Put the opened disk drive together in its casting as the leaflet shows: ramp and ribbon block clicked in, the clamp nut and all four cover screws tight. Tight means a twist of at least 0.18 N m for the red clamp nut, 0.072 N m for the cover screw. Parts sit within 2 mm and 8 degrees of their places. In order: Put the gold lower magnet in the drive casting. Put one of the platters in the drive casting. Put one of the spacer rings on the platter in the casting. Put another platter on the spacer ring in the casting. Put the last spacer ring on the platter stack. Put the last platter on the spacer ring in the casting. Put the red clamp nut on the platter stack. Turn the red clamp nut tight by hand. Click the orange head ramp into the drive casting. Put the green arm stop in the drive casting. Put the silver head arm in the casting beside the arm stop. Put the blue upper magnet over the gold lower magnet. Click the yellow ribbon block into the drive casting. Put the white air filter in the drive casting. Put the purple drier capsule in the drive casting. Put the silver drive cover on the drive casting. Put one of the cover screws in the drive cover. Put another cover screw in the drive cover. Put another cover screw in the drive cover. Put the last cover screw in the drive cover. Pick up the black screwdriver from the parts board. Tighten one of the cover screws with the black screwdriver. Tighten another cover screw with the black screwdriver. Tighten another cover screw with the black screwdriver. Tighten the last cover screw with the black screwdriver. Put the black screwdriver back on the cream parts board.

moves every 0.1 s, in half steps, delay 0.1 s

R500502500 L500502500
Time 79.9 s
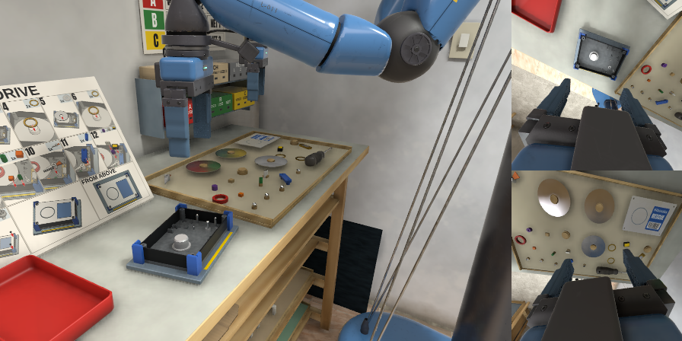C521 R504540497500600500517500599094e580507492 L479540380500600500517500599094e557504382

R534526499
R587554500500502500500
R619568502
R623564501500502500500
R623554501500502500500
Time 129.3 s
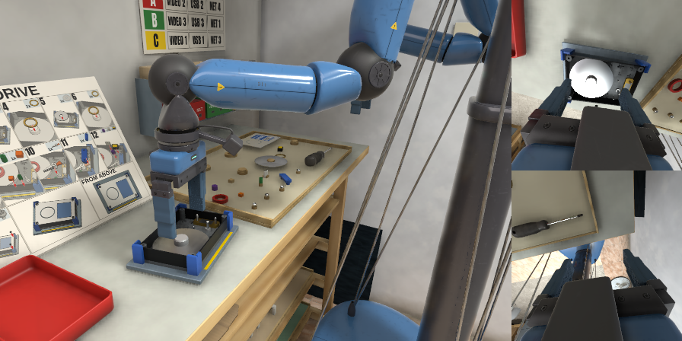C521 R586554522500600500553500584094e653504479 L475574382500600500534500594086e550515404

L543502610500536500495
L547508617500538500500
L548508619502538499495
L548510619502538499500
L549510617502538499495
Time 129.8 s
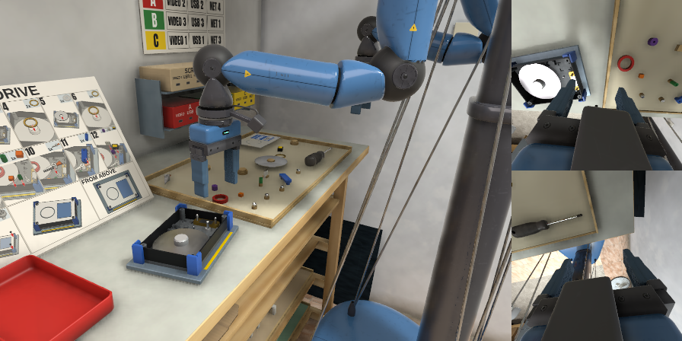C521 R586554522500600500553500585094e653504479 L487572412500600499563501578076e565515409

L547508617502540499500
L548508619502540499495
L548510619502538499500
L548510619502538499497
L546508620502538499500
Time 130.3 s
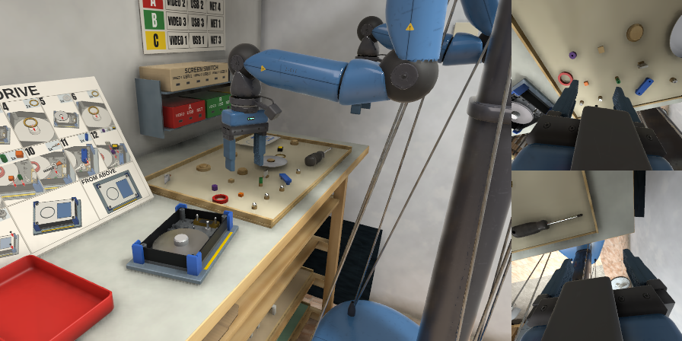C521 R586554522500600500553500585094e652504479 L500572444500600499587501550063e569515405

L546508620502538499500
L546508620504538498500
L549508621504538498500
L549508621502538499500
L546508620502538499500
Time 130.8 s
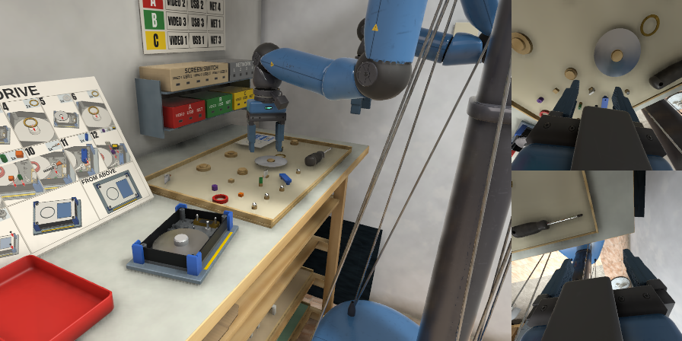C521 R586554522500600500553500585094e653504479 L512572477500600499599500516063e561515411

L544506617502538499500
L543506609502536499500
L535510590502528499500
L527514565502520499500
L515522537502512499500
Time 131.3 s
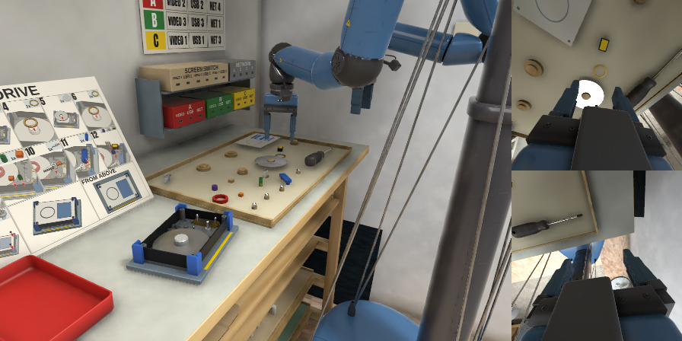C521 R586554522500600500553500585094e653504479 L523573505500600499599500485063e554513430

L505526513
L501520502
L500512500
hold
hold
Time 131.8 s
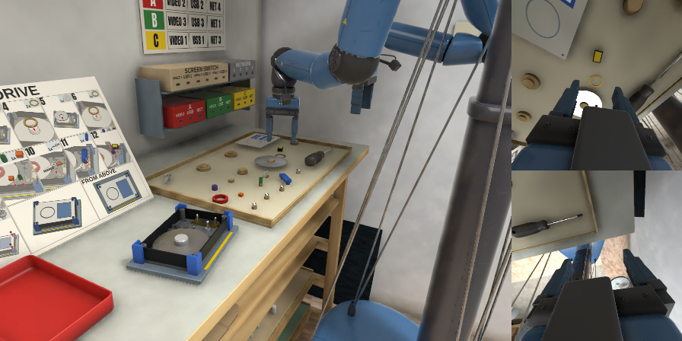C521 R586554522500600500553500584094e653504479 L524576508500600500598500482063e553511433

hold
L499522498500500500484
L497536495500500500480
L498542492
L499542494
L500538496
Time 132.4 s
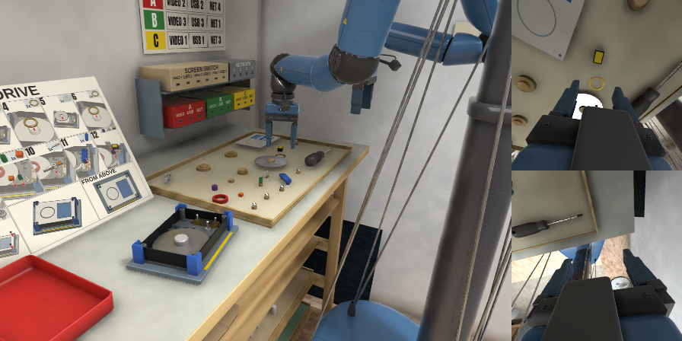C521 R586554522500600500553500584094e653504479 L524581507500600500598500482063e553512433

L499530498
L500526500
L501522502
L501516502
L500510500
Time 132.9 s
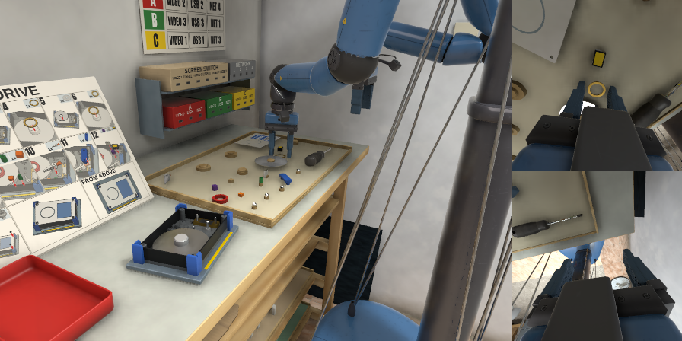C521 R586554522500600500553500585094e653504479 L524587506500600500598500482043e553511434

hold
hold
L500510500500500500479
hold
hold
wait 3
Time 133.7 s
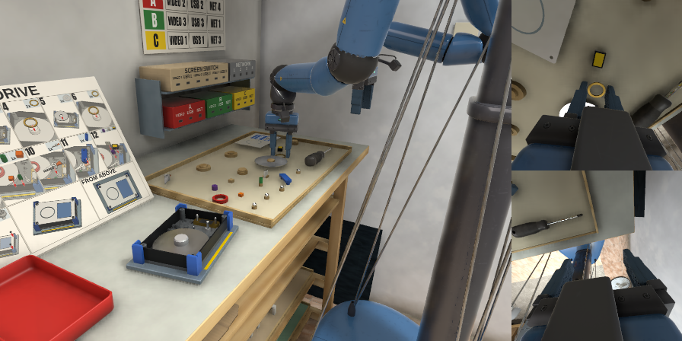C521 R586554522500600500553500585094e653504479 L524587506500600500598500482032e553511434

hold
hold
L500494500
L499476498
L497452495
L494440485500498500500
